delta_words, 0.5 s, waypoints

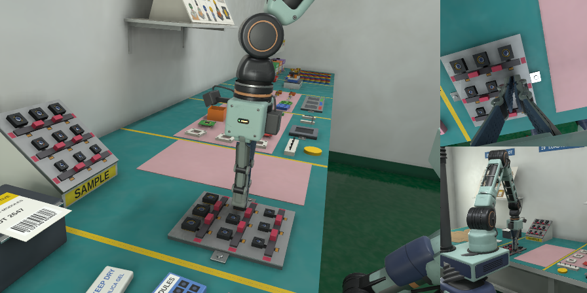R 61 296 555, -1 100 -1, 31 1 95, 5. Base. Camera 330, 3 34 94, 100 -8 0

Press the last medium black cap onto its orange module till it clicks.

R down 17 tipaway 0 open 1 B500500500
